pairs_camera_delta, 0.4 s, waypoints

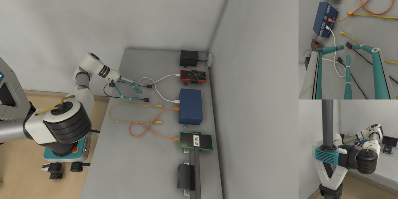R -65 -32 876, 72 48 51, -67 28 69, 33, tips 0 -23 199, 20 11 200, -20 11 199. Base. Camera 781, -3 -53 -84

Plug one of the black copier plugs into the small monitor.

position x=+44 y=+27 z=+30 rotation rx=+0.2 ry=-0.1 rz=-0.4 grip=+1 index index_x=+0 index_y=+0 index_z=+0 middle middle_x=+0 middle_y=+0 middle_z=+0 | base forward=+0 left=+0 turn_left=+0.0
